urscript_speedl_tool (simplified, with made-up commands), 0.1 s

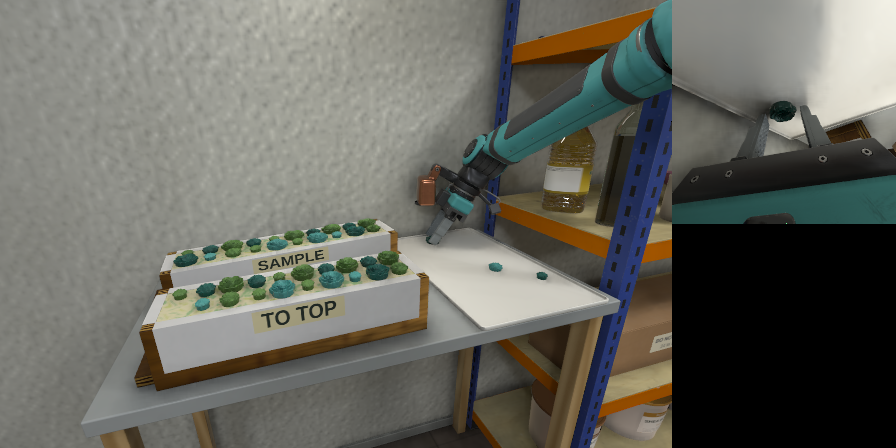R 231 313 776, -50 87 6, -12 0 -99, 45. Camera 334, -2 33 94, 100 5 0

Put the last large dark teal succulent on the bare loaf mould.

speedl(in_tool([0.000, 0.000, 0.000, 0.00, 0.00, 0.00]), a=5)
rq_move(158)
